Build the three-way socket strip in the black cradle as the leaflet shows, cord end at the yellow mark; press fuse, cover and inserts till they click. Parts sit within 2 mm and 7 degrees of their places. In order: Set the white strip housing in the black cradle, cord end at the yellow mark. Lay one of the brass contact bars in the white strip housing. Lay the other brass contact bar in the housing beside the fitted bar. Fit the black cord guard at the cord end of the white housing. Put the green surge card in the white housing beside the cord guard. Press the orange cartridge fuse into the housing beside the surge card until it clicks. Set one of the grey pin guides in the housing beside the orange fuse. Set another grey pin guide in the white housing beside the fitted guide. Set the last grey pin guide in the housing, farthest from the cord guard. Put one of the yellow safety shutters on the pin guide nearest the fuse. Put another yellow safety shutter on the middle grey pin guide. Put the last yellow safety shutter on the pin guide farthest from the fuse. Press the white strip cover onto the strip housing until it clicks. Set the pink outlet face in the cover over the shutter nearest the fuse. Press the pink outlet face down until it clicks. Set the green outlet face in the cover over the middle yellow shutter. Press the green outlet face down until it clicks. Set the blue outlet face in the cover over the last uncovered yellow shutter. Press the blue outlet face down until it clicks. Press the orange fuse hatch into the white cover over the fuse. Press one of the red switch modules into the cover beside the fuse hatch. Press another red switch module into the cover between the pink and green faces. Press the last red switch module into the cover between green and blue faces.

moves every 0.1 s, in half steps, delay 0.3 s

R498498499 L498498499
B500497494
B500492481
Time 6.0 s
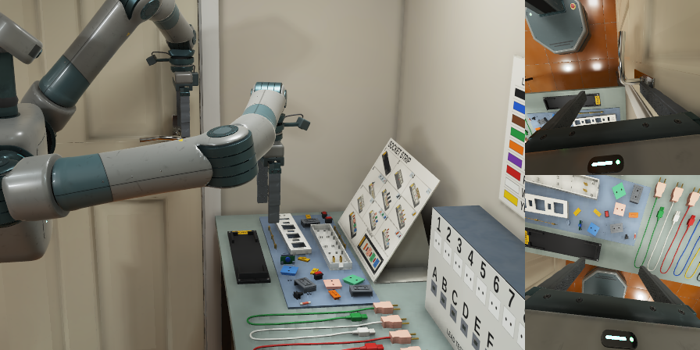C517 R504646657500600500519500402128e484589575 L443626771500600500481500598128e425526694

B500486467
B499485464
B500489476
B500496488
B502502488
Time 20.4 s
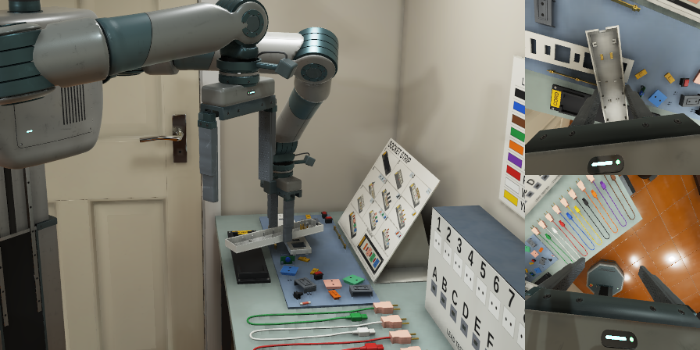C517 R492593536500600500439500421128e417535497 L512686716500600501560500420057e528555662

L444500507500416500500
L437502511500414500500e496490571
L436506509500416500500e494500569
L441514510500428500500e495514557
L450522508500446500500e499534529
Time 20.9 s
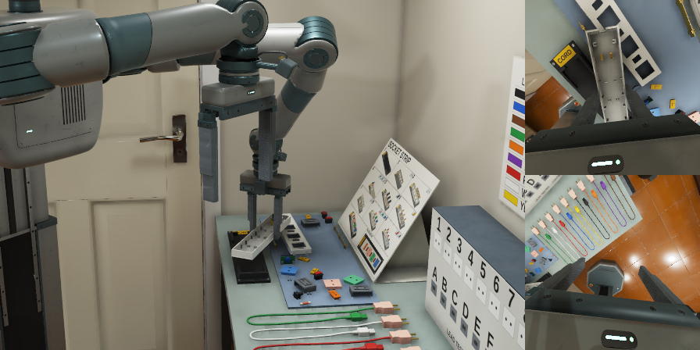C517 R492593536500600500439500421128e417535497 L502686718500600501595500469057e529550675

L466518504500468500500e498536509
L482510502e501524494
Le501506498
hold
hold
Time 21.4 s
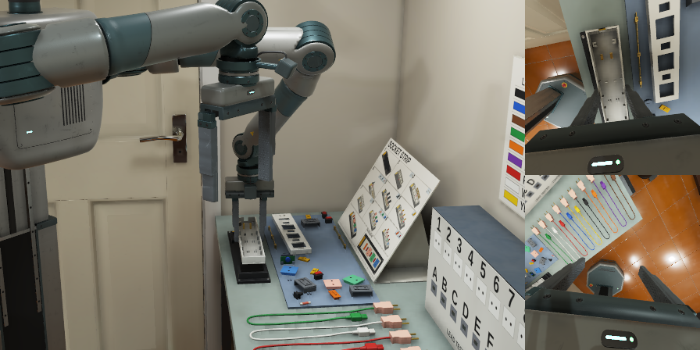C517 R492593536500600500439500421128e417535497 L492690720500600501599500511057e528554685

hold
hold
hold
hold
L498498500
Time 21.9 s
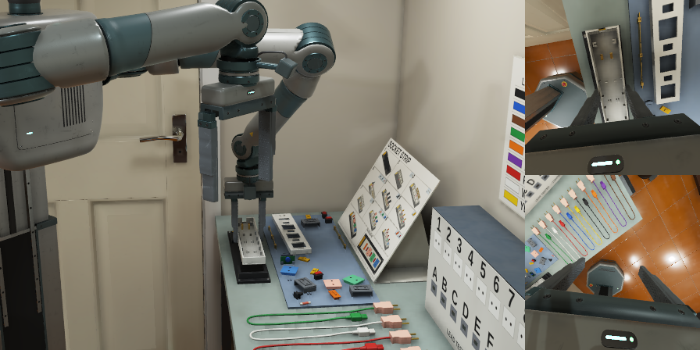C517 R492593536500600500439500421128e417536497 L491690720500600501599500512057e528555685

hold
L498498500
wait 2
L493502497e501518479
L490504494e502530465
L488504495e502530465
Le500520475
L496502499
L496504499e499516486
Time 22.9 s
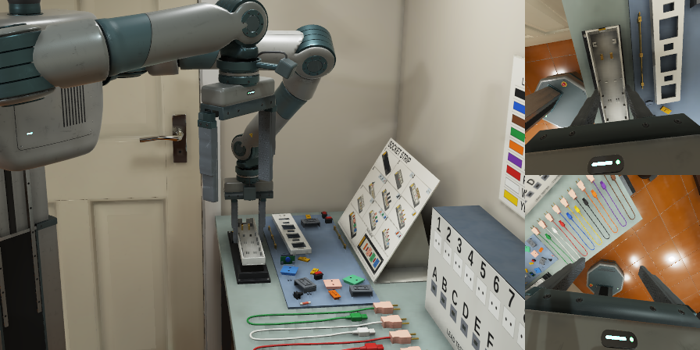C517 R492593536500600500439500421128e417536497 L491691720500600500599500512057e528557683

L498508499e499520480
L498510499e498530474
L498510499e498530474
L498510500e498526476
Le499516480
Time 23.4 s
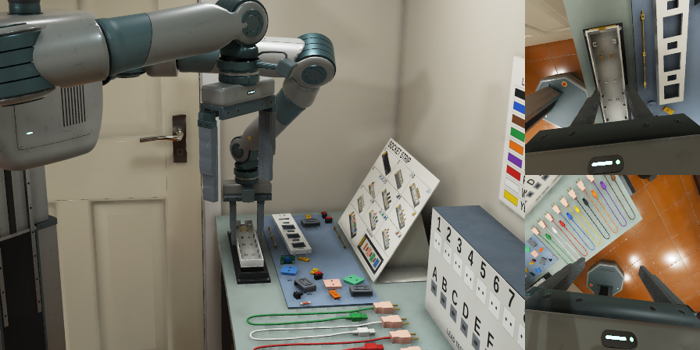C517 R492592536500600500439500421128e417535497 L490692719500600500599500512057e528561679

hold
L498500499498498499500
hold
hold
hold
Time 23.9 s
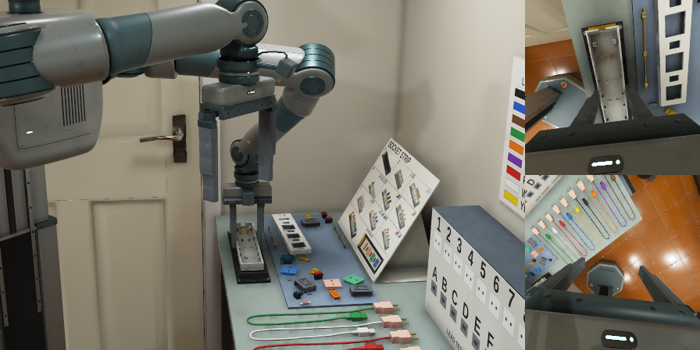C517 R492593536500600500439500421128e417535497 L490694719500600501599500512057e528565674

L498504499e498514492
L498510499e498522484
L498514499e497528480
L498512499e497524486
L498512499e498516492
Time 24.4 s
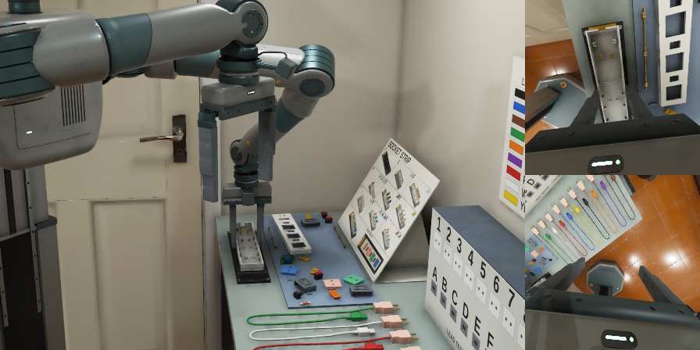C517 R492593536500600500439500421128e417535497 L490694719500600501599500512057e528566674

L498512500498500500500
hold
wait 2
L498504500496500499500
L498498500
hold
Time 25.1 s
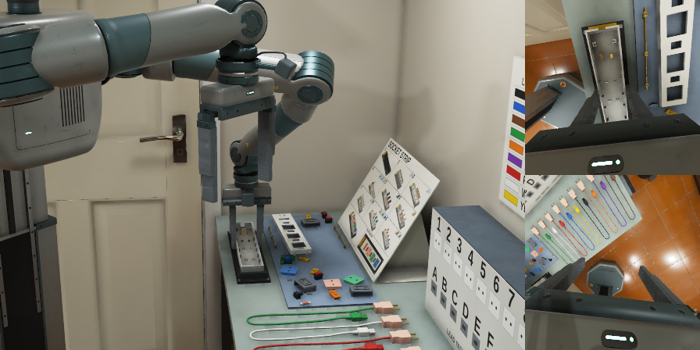C517 R492593536500600500439500421128e417535497 L490694719500600501599500512057e528569671

L498500500
hold
L500500500
hold
L500500502
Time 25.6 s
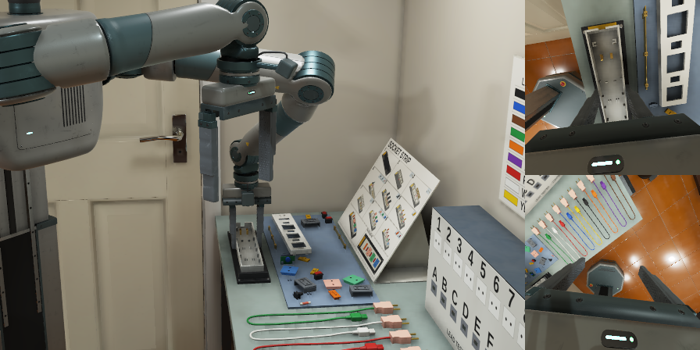C517 R492593536500600500439500421128e417535497 L490694719500600500599500512057e528569672

L499500502
hold
hold
L496500501
L498500499
hold
hold
hold
L500502498
L498504500
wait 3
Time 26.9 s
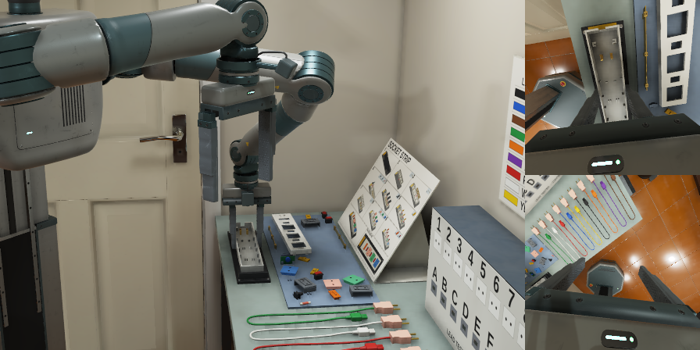C517 R492593536500600500439500421128e417535497 L490695719500600500599500512057e528569672

L500500500496500499500
L500498500
L500498498
L500500498496498499500
hold
L502502500496500499500
hold
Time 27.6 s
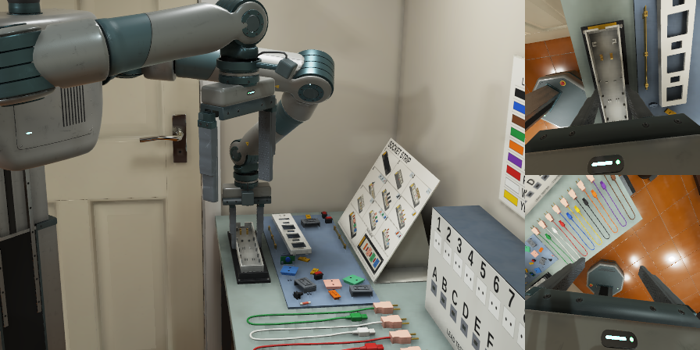C517 R492593536500600500439500421128e417535497 L490694719500600499599500512057e528569673

L502500501
L500500502
L499500502
hold
L496500501
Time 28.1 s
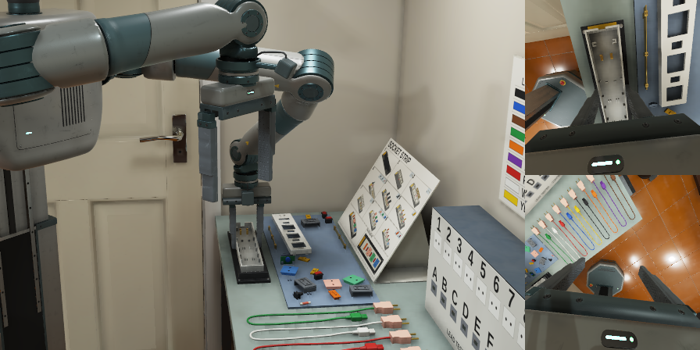C517 R492593536500600500439500421128e417535497 L490694719500600498599500512057e528568674

L498500499
L497500497
L499500496
hold
L500502498
L500504500
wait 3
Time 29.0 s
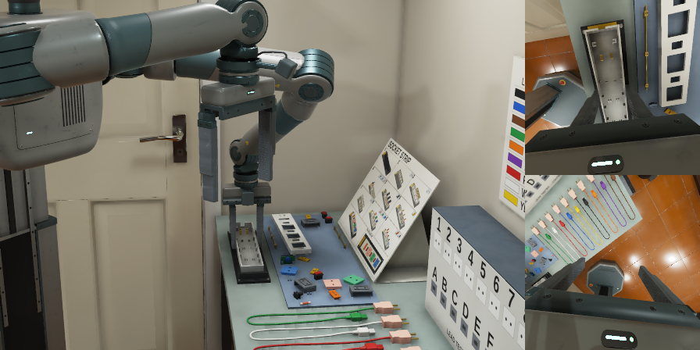C517 R492593536500600500439500421128e417535497 L490695719501600497599500512057e528568674

L500500500498500499500
L500498498496500499500
hold
L499500496496498499500
L501500496
L503502497496500499500
L502500501
L503500503
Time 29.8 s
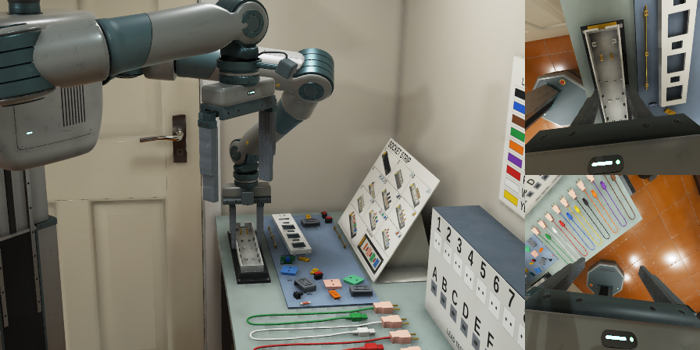C517 R492593536500600500439500421128e417535497 L490694719501600497599500512057e528568675

L501500504
L499500504
L497500503
L496500501
L495500497
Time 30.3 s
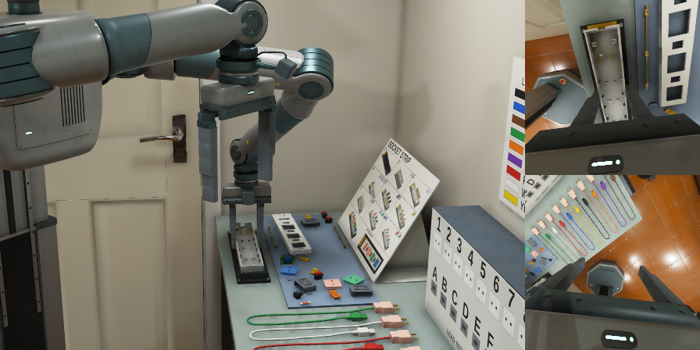C517 R492593536500600500439500421128e417535497 L490694719500600496599500512057e528568676

L497500495498502499500
L499500494498500499500
L501500496498498499500
L500502498
L500504500
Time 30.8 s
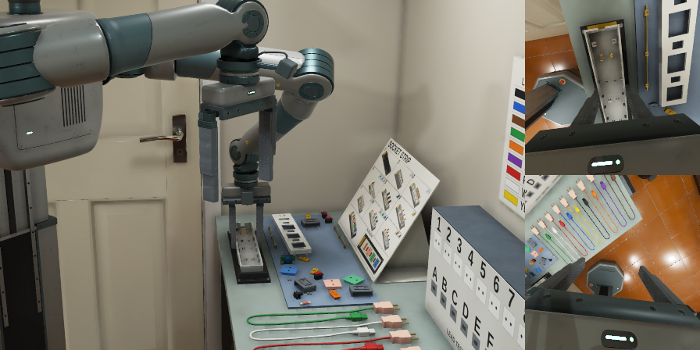C517 R492593536500600500439500421128e417535497 L490695719501600496599500512057e528568676

hold
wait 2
L499494502
L500484500e502490491
L500476492e503482485
L500474484498500500500
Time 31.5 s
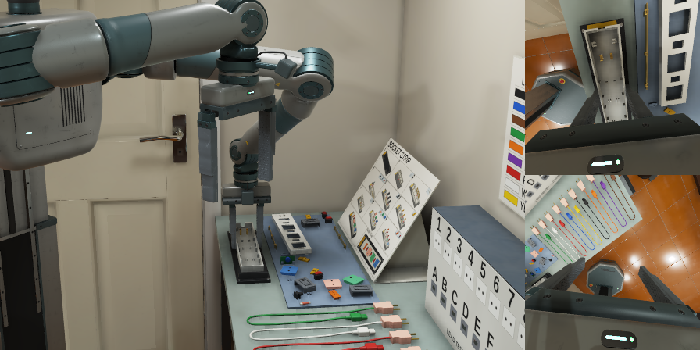C517 R492593536500600500439500421128e417535497 L490695719501600495599500512057e528568676

L500480475496498499500
L500488473
L500494475496500499500
L500498475496500501500
L500498482496500501500
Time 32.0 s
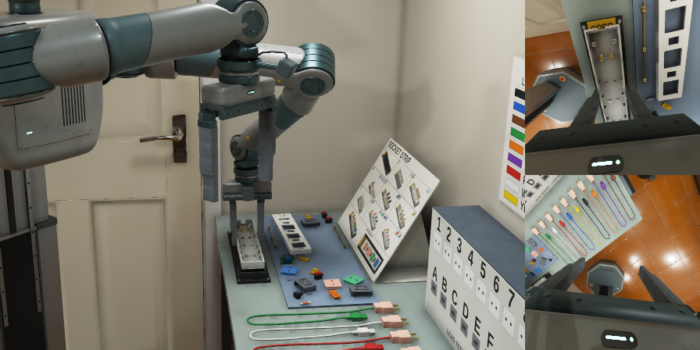C517 R492593536500600500439500421128e417535497 L491691717501600494599500513057e528565675

hold
hold
hold
hold
L496500499
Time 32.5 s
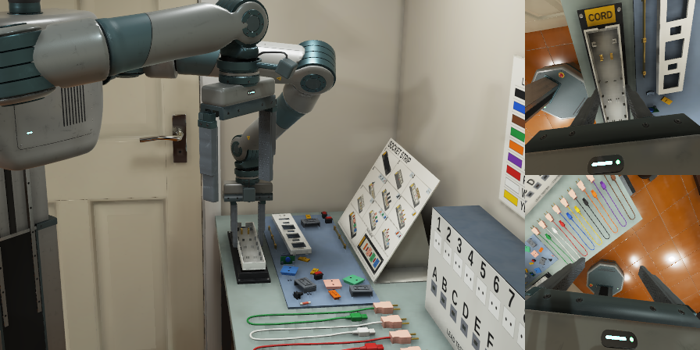C517 R492593536500600500439500421128e417535497 L491691713501600491599500513057e528563674

L496504499
L496506499
L498508500
L498508500
L498508500
L498508499
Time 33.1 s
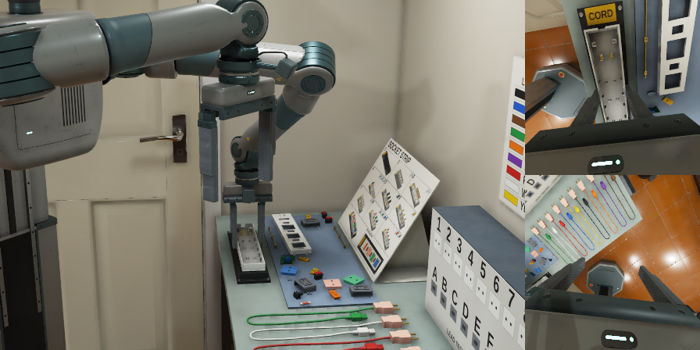C517 R492593536500600500439500421128e417535497 L491692713501600491599501513057e528564674

L498508499e498514490
hold
hold
hold
hold
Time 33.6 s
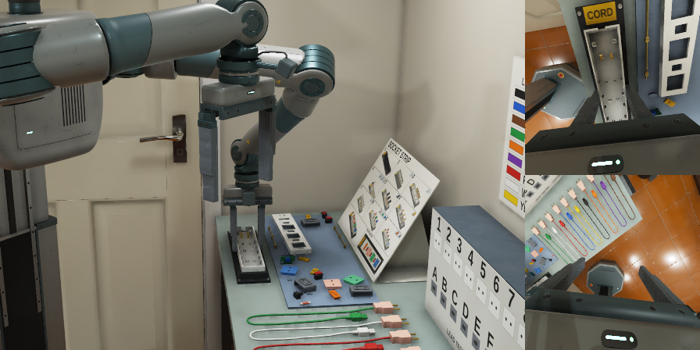C517 R492593536500600500439500421128e417535497 L491694713501600491599501512057e528566674

L498502499e499510486
L498508499e497520480
L498510499e495528479
L498510499e497522478
hold
hold
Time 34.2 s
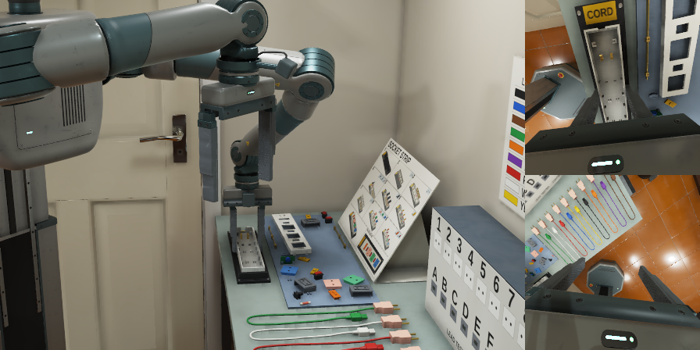C517 R492593536500600500439500421128e417535497 L491695713501600491599501513057e528568672

hold
hold
L498502499500500500510
L498502499500500500508
hold
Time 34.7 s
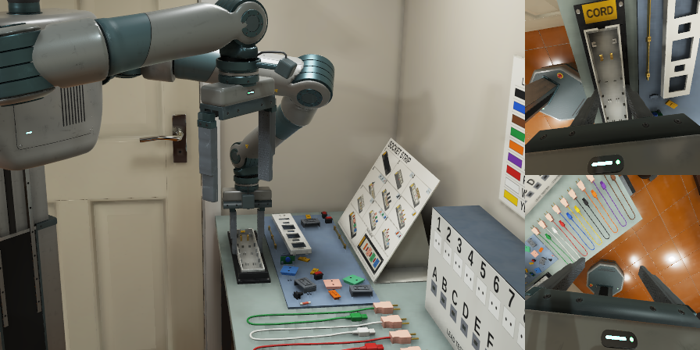C517 R492593536500600500439500421128e417535497 L491696713501600491599500513057e527571670

hold
L500498500
L500474500
L500446502498504500500
L501432514500526500500
L506436527502554500500e501476469
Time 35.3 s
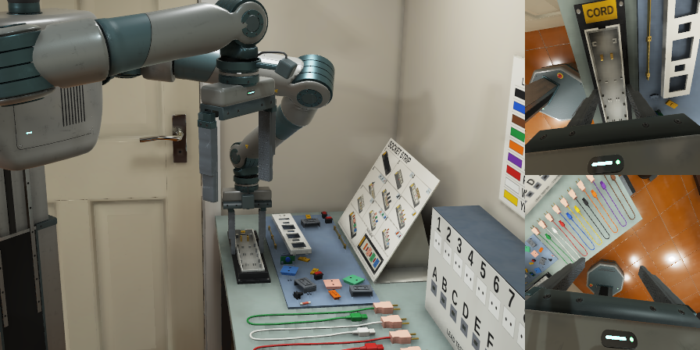C517 R492593536500600500439500421128e417535497 L491696713501600492599500513065e527571670

L511456538502582500500e498508455
L517472545504600499500e493532452
L517484547504610499500e489548455
L517490545503616497500e487554456
L514494544501616498500e485562462
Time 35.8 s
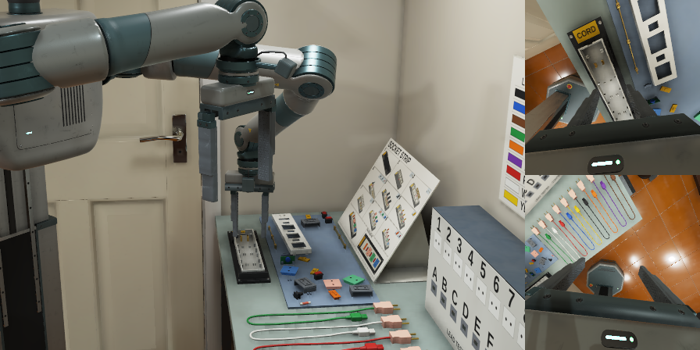C517 R492593536500600500439500421128e417535497 L493685717499600492598500482065e528565666

L514496542501616498500
L514496542501616498500
L515496539501616496500
L515498539501616496500
L517498539501616496500
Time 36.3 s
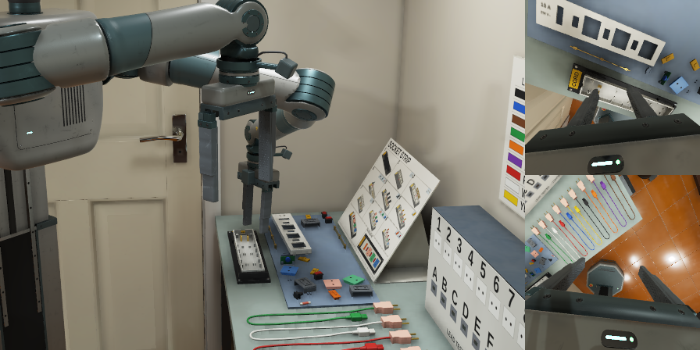C517 R492593536500600500439500421128e417535497 L496683726495600497554500416065e526576659

L517500539501616496500
L515498539499616496500e474570496
L517500539499616496500e472572504
L517500539497616497500e471572515
L518502543497616497500
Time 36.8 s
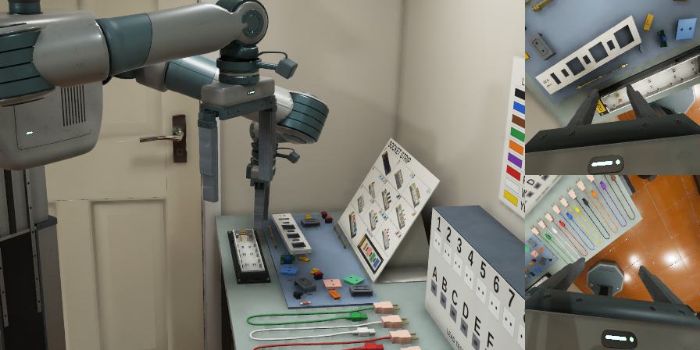C517 R492593536500600500439500421128e417535497 L500683735496600501474500403065e522589656

L519506545497614497500
L519514547497608497500
L518520543498594499500
L513516530498564499500
L506508515
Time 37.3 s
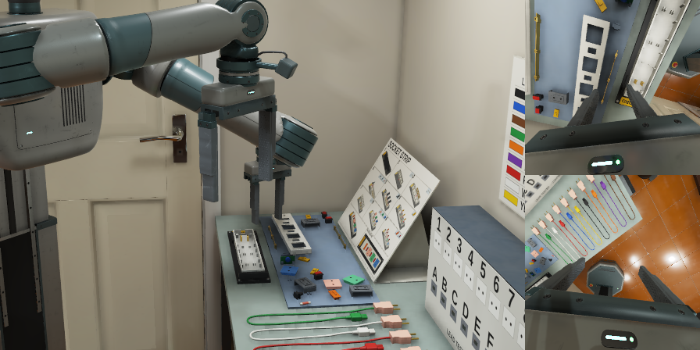C517 R492593536500600500439500421128e417535497 L504684743499600501412500453065e516603659

L501502504500512498500
L498498500
hold
hold
L496502501500498500460
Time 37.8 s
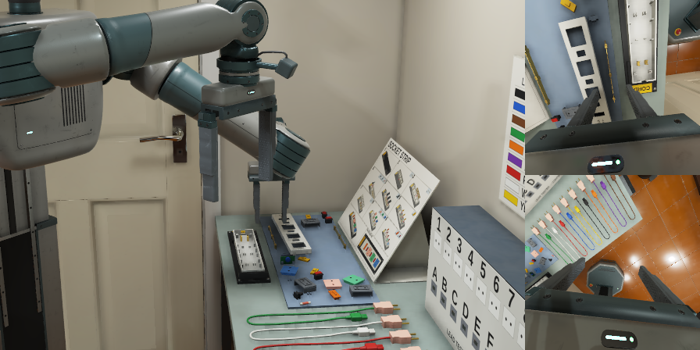C517 R492593536500600500439500421128e417535497 L507687748500600500401500488065e512611665

L498508500500498500460
L498514500500500500460
L498518500500500500479
L498522500
L498522500
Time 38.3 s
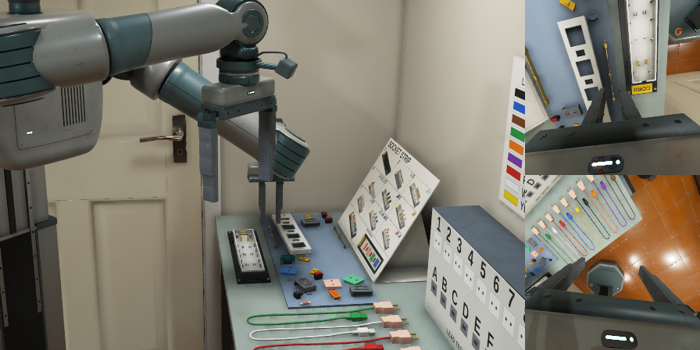C517 R492593536500600500439500421128e417535497 L507688748500600500401500488032e512612665

L498522500
L498520500
L498516499
L498512499
hold
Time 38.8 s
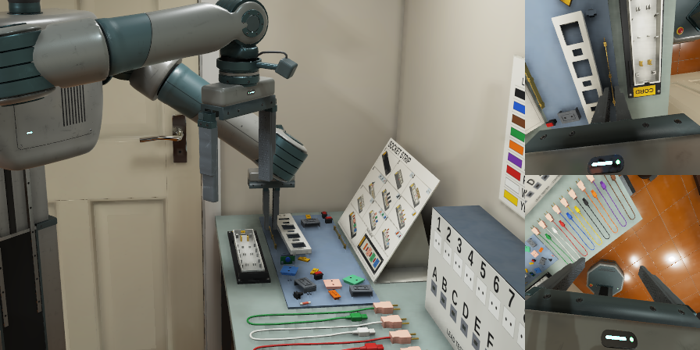C517 R492593536500600500439500421128e417535497 L507693748500600500401500488011e510614665

hold
hold
hold
L498498500500500500489
hold
hold
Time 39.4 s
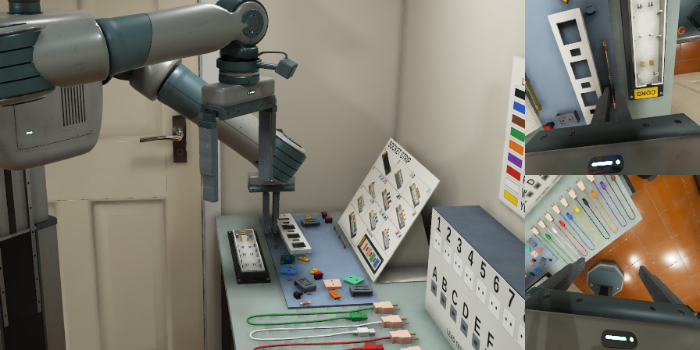C517 R492593536500600500439500421128e417535497 L507695748500600500401500488011e510615665

hold
L498484499
L494462493
L490444474
L478442441
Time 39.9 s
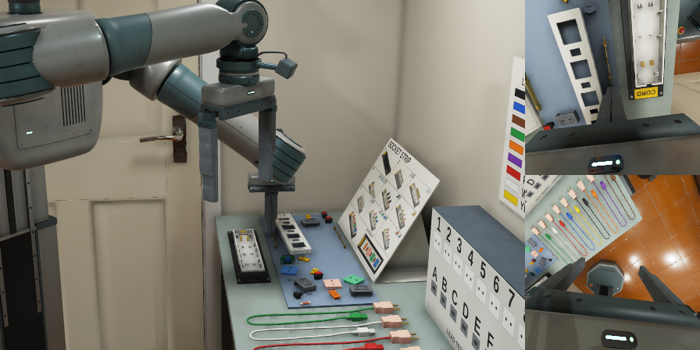C517 R492593536500600500439500421128e417535497 L507695748500600500401500487000e510615665

L469452411
L461468388
L459482378
L458494376500500500500
L460504382
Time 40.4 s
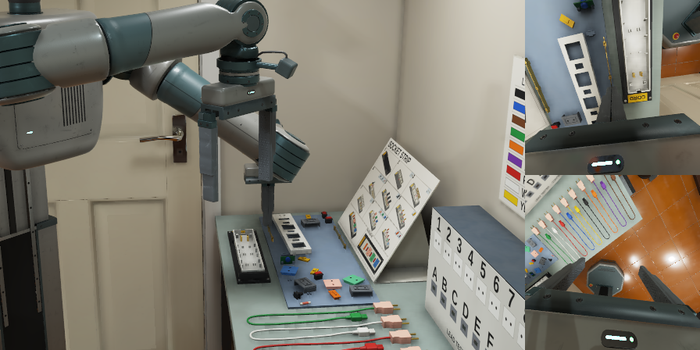C517 R492593536500600500439500421128e417535497 L504686739500600500401500487000e511611657

L462510392
L469520411
L477528436
L483530461
L492520481
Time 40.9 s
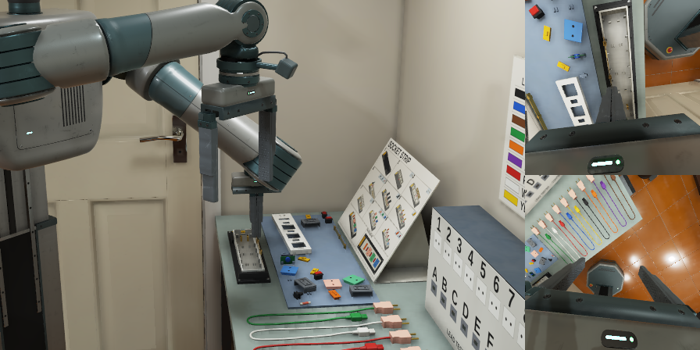C517 R492593536500600500439500421128e417535497 L496686714500600501401500488000e506608633

hold
hold
hold
hold
L497500503
